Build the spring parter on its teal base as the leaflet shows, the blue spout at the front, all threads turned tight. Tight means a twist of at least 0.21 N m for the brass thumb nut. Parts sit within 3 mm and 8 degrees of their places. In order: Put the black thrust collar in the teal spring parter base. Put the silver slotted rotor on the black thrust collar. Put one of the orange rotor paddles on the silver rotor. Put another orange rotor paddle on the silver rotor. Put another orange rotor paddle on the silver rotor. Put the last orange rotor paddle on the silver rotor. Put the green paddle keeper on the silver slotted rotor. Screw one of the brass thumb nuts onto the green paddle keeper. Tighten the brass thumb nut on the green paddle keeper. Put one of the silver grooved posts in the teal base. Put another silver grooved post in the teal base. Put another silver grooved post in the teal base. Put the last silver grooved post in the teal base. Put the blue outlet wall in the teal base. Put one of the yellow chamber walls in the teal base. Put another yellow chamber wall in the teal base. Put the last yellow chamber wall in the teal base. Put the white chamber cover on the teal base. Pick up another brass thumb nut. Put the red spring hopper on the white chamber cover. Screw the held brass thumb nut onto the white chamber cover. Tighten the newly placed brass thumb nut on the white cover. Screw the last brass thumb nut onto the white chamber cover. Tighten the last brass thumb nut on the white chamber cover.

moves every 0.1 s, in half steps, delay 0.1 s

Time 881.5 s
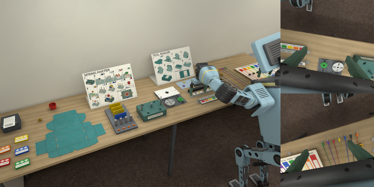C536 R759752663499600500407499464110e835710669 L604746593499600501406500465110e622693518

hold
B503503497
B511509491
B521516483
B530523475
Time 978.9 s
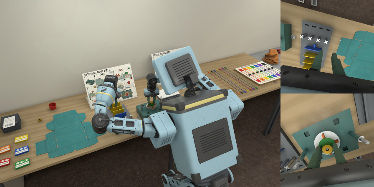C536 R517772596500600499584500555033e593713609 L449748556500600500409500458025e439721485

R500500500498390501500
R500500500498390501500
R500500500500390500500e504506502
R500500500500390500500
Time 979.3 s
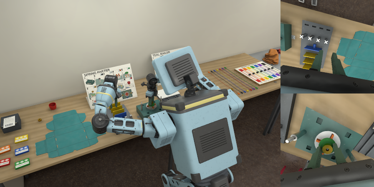C536 R517772596500600499516501599033e593716610 L449748556500600500409500458025e439721485

R499500498498390501500
R500502500498390501500
R500500500500390500500
R500500500500390500500
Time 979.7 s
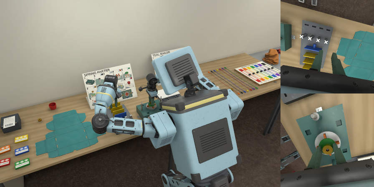C536 R517772596500600499445501584033e593719610 L449748556500600500409500458025e439721485

R500500500498390501500
R500500500498390501500
R500500500500390500500e500502500
R500500500500390500500
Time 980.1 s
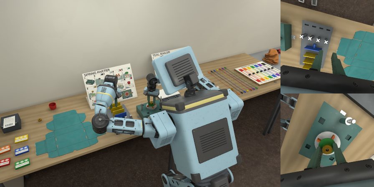C536 R517772596500600499401500515033e593721611 L449748556500600500409500458025e439721485

R500500500500390500500
R500500500498390501500
R500500500498390501500
R500500500500390500500
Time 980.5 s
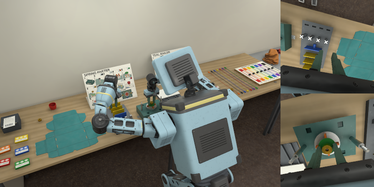C536 R517772596500600499430499429033e593723611 L449748556500600500409500458025e439721485

R500500500500398500482
R500500500500438500500
R500500500500488500500
R499500498500544500500
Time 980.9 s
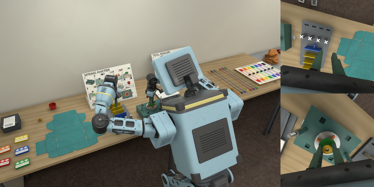C536 R517772596500600499469499405026e593723611 L449748556500600500409500458025e439721485

R499502498500588500500e499488498
R499502498500606500500
R499502498500608500500
R499502498502608499500
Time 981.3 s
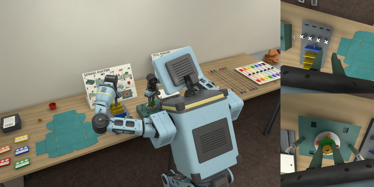C536 R517772596500600499413499451026e593721611 L449748556500600500409500458025e439721485

R499500498502610499500
R499500498500612500500
R500500500500610500500
R500500500500608500500
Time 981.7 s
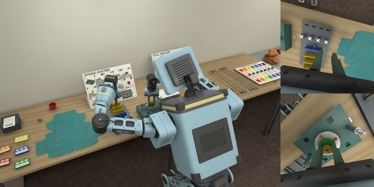C536 R517772596500600499402500521026e593720611 L449748556500600500409500458025e439721485

R500500500500610500500
R499500498500610497500e499488496
R499500498500610497500
R499502498500610500500
